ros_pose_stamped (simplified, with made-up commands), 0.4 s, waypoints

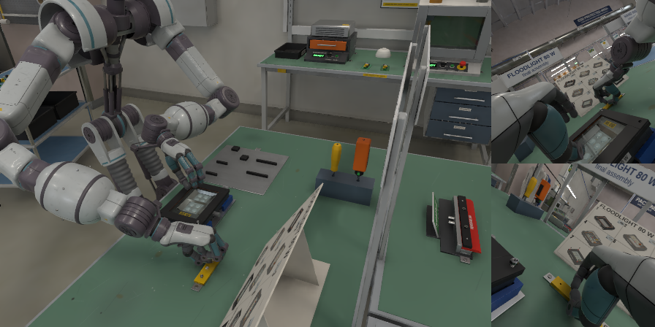R 763 -448 814, 33 14 -93, 87 35 36, 0, tips 24 47 133, 28 67 136, 9 54 82. L 559 -268 911, 55 -15 -82, -80 21 -57, 52, tips 21 -22 153, 33 -94 155, 9 -94 154. Base. Camera 1210 -995 1550, -44 73 -51, 87 50 -3
right_pose: {position: {x: 0.7627, y: -0.4483, z: 0.8137}, orientation: {x: 0.550, y: 0.815, z: 0.151, w: 0.100}}
right_gripper: {position: 0.0000}
right_thumb: {thumb_x: 0.0239, thumb_y: 0.0467, thumb_z: 0.1329}
right_index: {index_x: 0.0279, index_y: 0.0673, index_z: 0.1355}
right_middle: {middle_x: 0.0087, middle_y: 0.0543, middle_z: 0.0815}
left_pose: {position: {x: 0.5589, y: -0.2675, z: 0.9110}, orientation: {x: -0.581, y: 0.757, z: -0.236, w: 0.180}}
left_gripper: {position: 0.0523}
left_thumb: {thumb_x: 0.0214, thumb_y: -0.0216, thumb_z: 0.1531}
left_index: {index_x: 0.0333, index_y: -0.0941, index_z: 0.1545}
left_middle: {middle_x: 0.0088, middle_y: -0.0944, middle_z: 0.1542}
base: {forward: 0.0000, left: 0.0000, turn_left: 0.000}

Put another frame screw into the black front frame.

right_pose: {position: {x: 0.7636, y: -0.4462, z: 0.8168}, orientation: {x: 0.542, y: 0.804, z: 0.204, w: 0.137}}
right_gripper: {position: 0.0006}
right_thumb: {thumb_x: 0.0253, thumb_y: 0.0498, thumb_z: 0.1314}
right_index: {index_x: 0.0285, index_y: 0.0636, index_z: 0.1335}
right_middle: {middle_x: 0.0087, middle_y: 0.0563, middle_z: 0.0781}
left_pose: {position: {x: 0.5588, y: -0.2675, z: 0.9110}, orientation: {x: -0.581, y: 0.757, z: -0.236, w: 0.180}}
left_gripper: {position: 0.0524}
left_thumb: {thumb_x: 0.0214, thumb_y: -0.0213, thumb_z: 0.1531}
left_index: {index_x: 0.0332, index_y: -0.0942, index_z: 0.1545}
left_middle: {middle_x: 0.0087, middle_y: -0.0945, middle_z: 0.1541}
base: {forward: -0.0001, left: 0.0000, turn_left: 0.000}
